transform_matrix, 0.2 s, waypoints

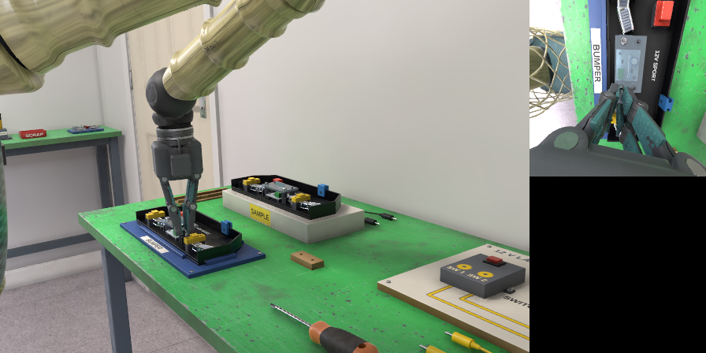R 478 11 57, 1 0 -100, 97 -26 1, 8. Camera 107 -867 350, 52 83 -22, 84 -54 -4
matrix: 0.262 0.965 0.006 0.478 0.965 -0.262 0.003 0.011 0.004 0.005 -1.000 0.057; gripper: 0.008

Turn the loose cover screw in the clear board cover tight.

matrix: 0.569 0.822 0.006 0.473 0.822 -0.569 0.001 0.014 0.004 0.005 -1.000 0.057; gripper: 0.000
